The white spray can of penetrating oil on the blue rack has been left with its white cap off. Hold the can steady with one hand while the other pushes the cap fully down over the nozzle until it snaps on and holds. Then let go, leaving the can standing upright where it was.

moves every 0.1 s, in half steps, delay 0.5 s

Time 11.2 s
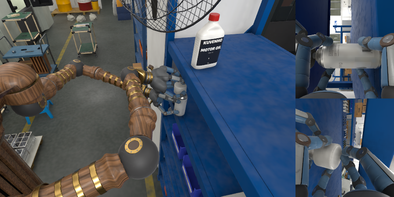C541 R544633432591531527541434437038t500445678i507496678m494503675r445503678e492606309 L543668433589500455469571437091t500557678i554502678m498446678r446499678e382649494

R494518495
R494520495 L496498495
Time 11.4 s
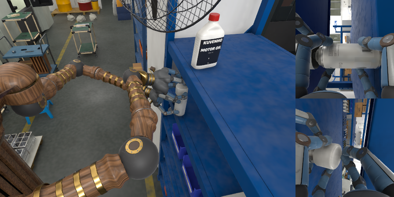C541 R546636433592530527540434437040t500445678i508497678m495504676r445502678e493608310 L543668433589500455468571437091t500557678i554502678m498446678r446499678e382649494

R494524495e497512511
R499524496
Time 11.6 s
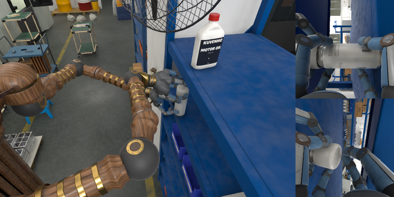C541 R547638433591530527540434437041t500445678i509498678m496505677r445502679e493609310 L543668433589500455468571437091t500556678i554502678m498446678r446499678e382649494

R499520496 L499498496500502500500
R499516496
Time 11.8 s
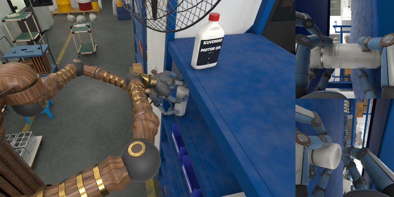C541 R547640433591530527541434437040t500445678i509498679m496505677r445503679e493611309 L543668433589500455468571437091t500556678i554502678m498446678r446499678e382649494

R501502497r503494499
R501490497 Li488488497
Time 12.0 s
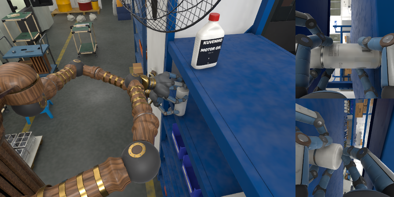C541 R547642433591530527541434437040t500446678i509498679m496505677r447505678e493612309 L543668433589500455469571437091t500556678i554502678m498446678r446499678e382649494

R499482496
R496478495
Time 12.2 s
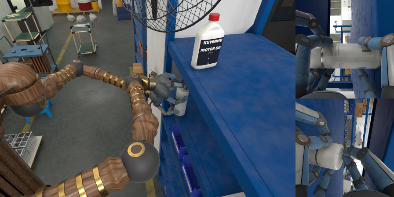C541 R547642433591530527540434437040t500446678i510498679m497506677r448506678e493612310 L543668433589499455469571437091t500556678i554502678m498446678r445499678e382649494

R494482495r506498499
hold
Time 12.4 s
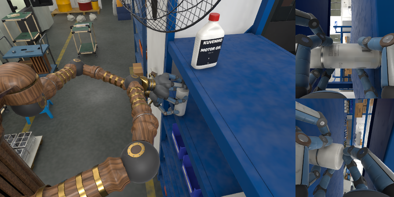C541 R547642433591530527540434437041t500446678i510498679m498507678r448506678e493612310 L543668433589499455468571437091t500556678i554502678m498446678r446499678e382648494

Rt500504499r508501498
hold
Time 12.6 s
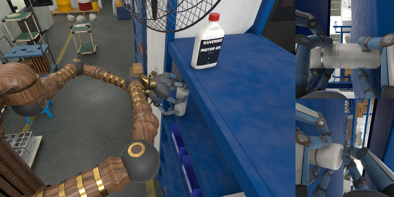C541 R547641433591531527541434437041t500445678i509498679m496506677r446504678e493612310 L543668433589500455468571437091t500556677i554501678m498446678r446499678e382648494

hold
hold
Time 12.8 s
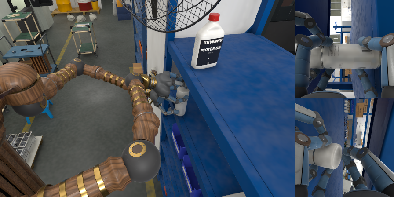C541 R547640433591531527541434437041t500445678i509497679m496506677r444502679e493611309 L544668433589500455468571437091t500556677i554501678m498445678r446499678e382648495

R490496495t500503500i494502497m503496498r506499499e496496508
R482494491t500501500i498501499m501499499r502500500
